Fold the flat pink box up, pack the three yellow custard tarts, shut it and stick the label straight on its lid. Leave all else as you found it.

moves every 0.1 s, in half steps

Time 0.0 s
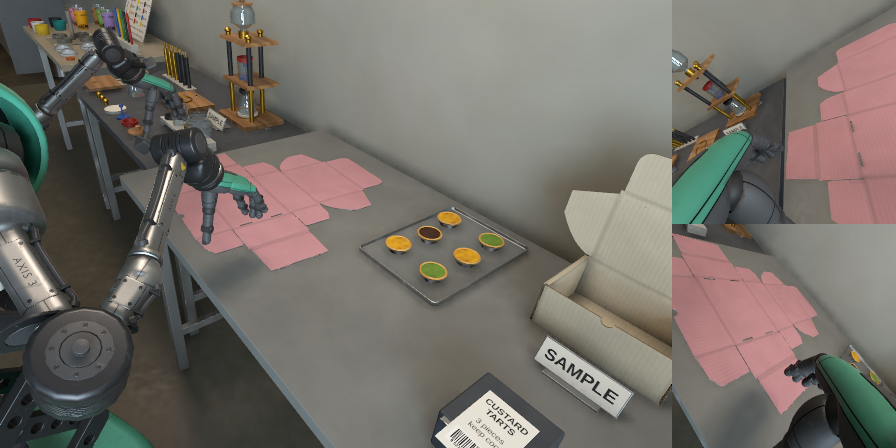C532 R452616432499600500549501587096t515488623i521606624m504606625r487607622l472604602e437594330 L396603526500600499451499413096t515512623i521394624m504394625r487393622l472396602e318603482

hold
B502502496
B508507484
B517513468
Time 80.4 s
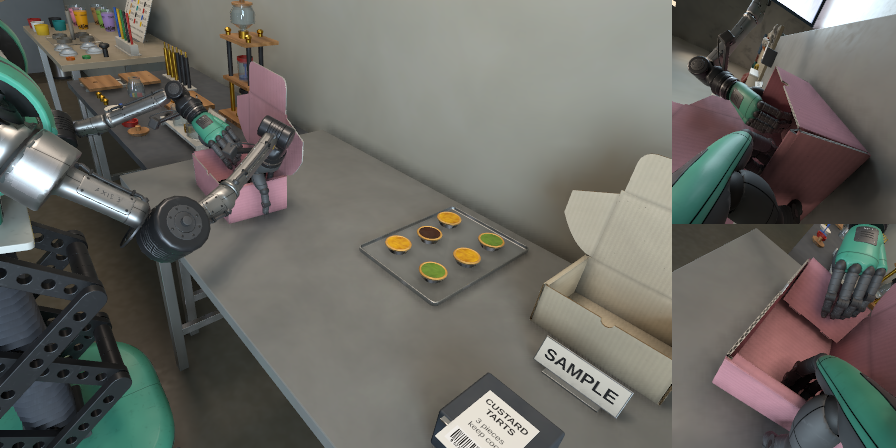C532 R458641493510598485447519582048t515515624i521578625m504578625r487579622l473581609e437604407 L431633536545589509446519582034t516476624i521426625m504429625r488432622l472429610e323616532

Ri500515501 L497510511504500502500t500496500i500505500m500504500r500503500l500503500
Lt500494499i500505499m500505499r500503500l500503500
Lt500493499i500506499m500505499r500501500l500503500
R502502503500500500500 L502502503t500493499i500506499m500506499r500502499l500503499
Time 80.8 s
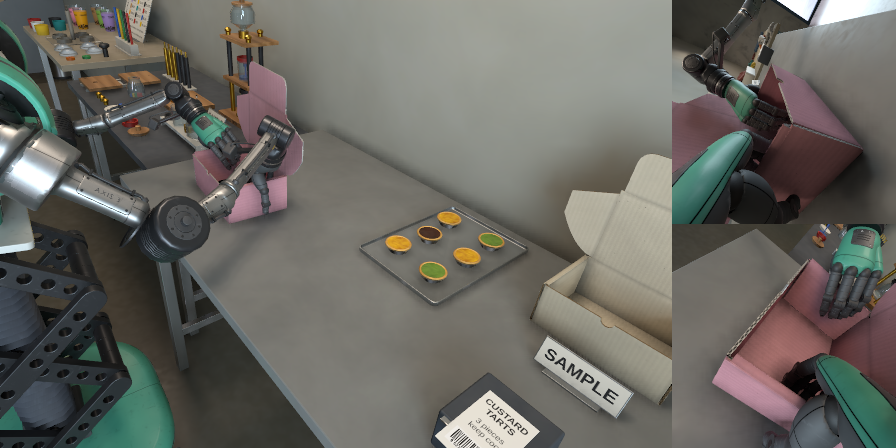C532 R458641493510598485447518583048t515515624i521578626m504578625r487579622l473581609e437604407 L430634537544589511446517583026t516471623i521430625m504432625r488433622l472433610e322616532

Lt500494499i500507499m500506499
Ri500512499 Lt501493498i500506499m500505499l500503500
Rt500499500i500503499 Lt501491498i499506499m500505500
Ri499501499 Lt501490497i499506499m500506499l501502500
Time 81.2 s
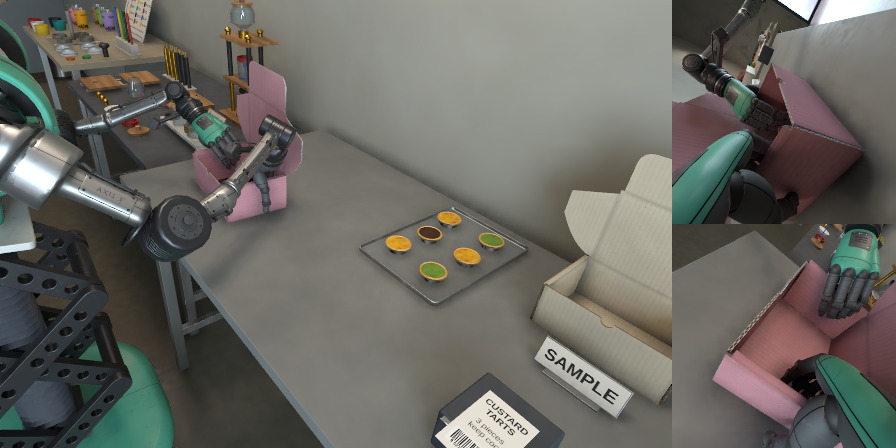C532 R459640493510598485446518582053t515516624i521589626m504578625r487579622l473581609e437604408 L430634538544589511446517582018t516468623i521435625m504435625r488435621l472436609e322616532

Ri500498499 Li500506499l501502500
Ri500496500 Lt501492498i500505499l500502500
R501506497i500494500 Ll500502500
R499518494496500498500t500502500i500501500 L499504498t501492498
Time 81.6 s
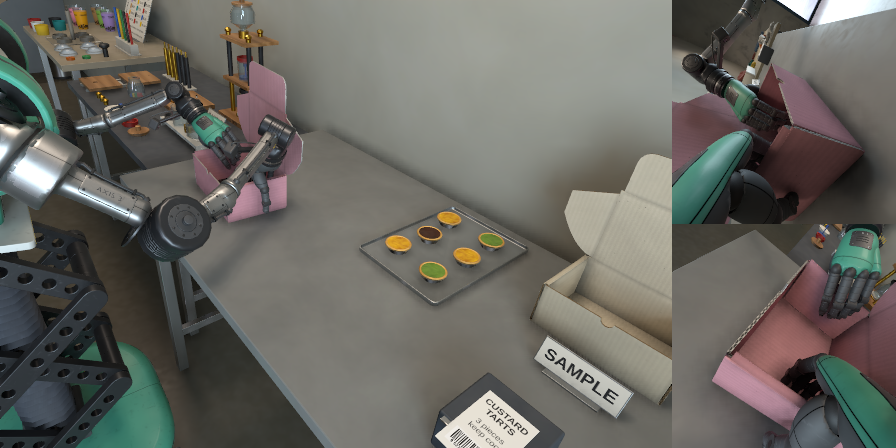C532 R458640494510598485446518583053t515515624i521588625m504578625r487579622l473581609e437604408 L430634538544589511446517582017t515468623i521435625m504436625r488435621l472438609e322616532

R498530492492500495500t500509499i500496500m500498500 L499508498501500502500t501490498i500505499m500505499
R498532492t501511499i500495501m500497500r500499500l500499500 L499510498t501489497i500506499m501506499
Rt500505500i501497501m500498500 L500510500t502487496i500507498m501506498
Rt500503500i501496501m500498500r500497500l500497500 Lt503486496
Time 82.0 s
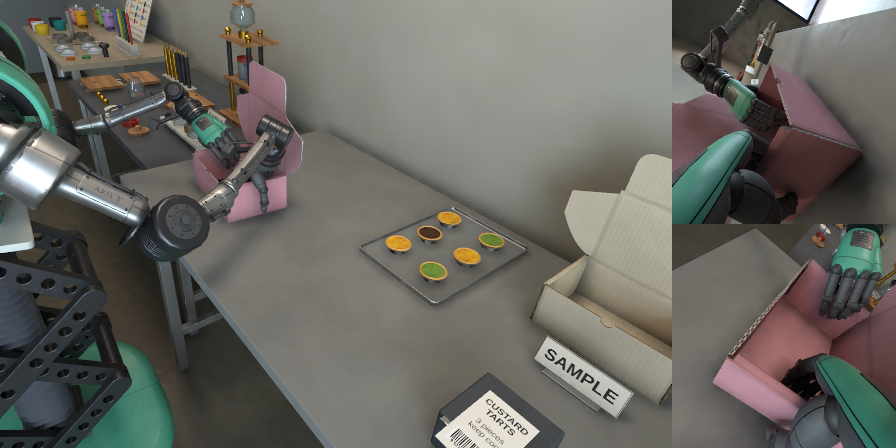C532 R458641494510598485447518583043t515523624i520586625m504576625r487578622l473580609e437604408 L430634537544589511446516583015t514467623i521437625m504437626r488435621l472439609e322616532

Lt503485496i500508498m500507498l500502500
Li500507498l500501500
Rt500501500
Rt500499500i501497500 Lt504486495l500502500
Rt500498500i501498500m500501500
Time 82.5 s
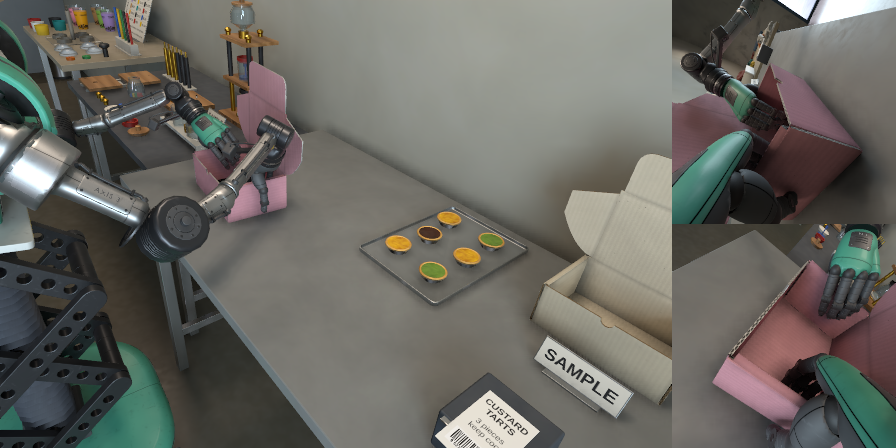C532 R458641494510598486447517583043t515523624i520585625m504575625r487576622l473578609e436604407 L430634538544589511446516583014t514466623i521437625m504438626r488435621l472439610e322616532

Rt500498500
Rt501498500i501499501
hold
Rt500499500 Lt504485495m501507497r500501500l500503499
Li499507498
L502506499t505485495
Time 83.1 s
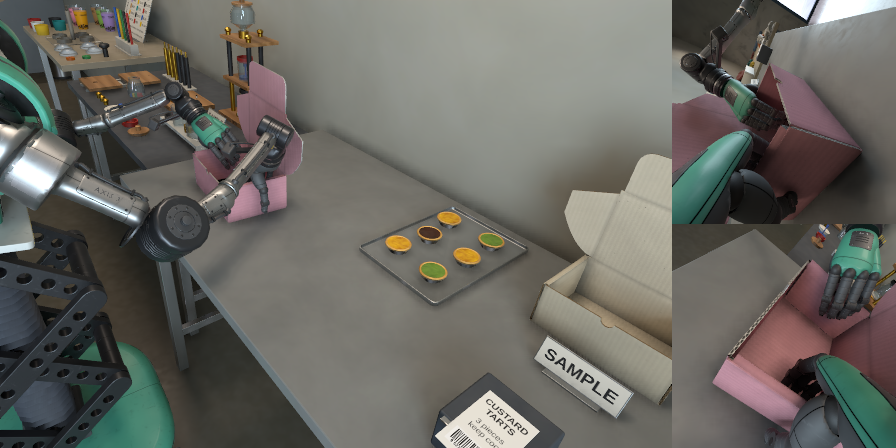C532 R458641494510598485447518583047t515519624i520585624m504576625r487576622l473578609e436604408 L430634538544589511446516583014t514466623i521438625m504438625r488436621l472440609e322616532

L502504499499500503500r500501500
Rt500499500 L502500499
L502498499
L502498499
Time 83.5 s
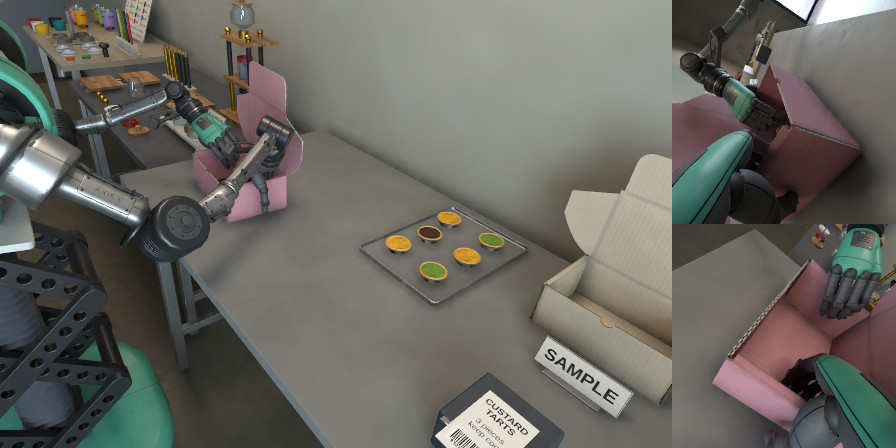C532 R458641494510598485447518583048t515518624i520585624m504576625r487576622l473578609e436604407 L430634538543589512446515583014t515467623i520438625m504438625r488437621l472440609e322616532

Ri501500501 L500498500
Rt500501500
L502498499t504483494i500508498m500508497r500501500
Ri501499501
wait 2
L500498500497500499500
L500498500496500498500
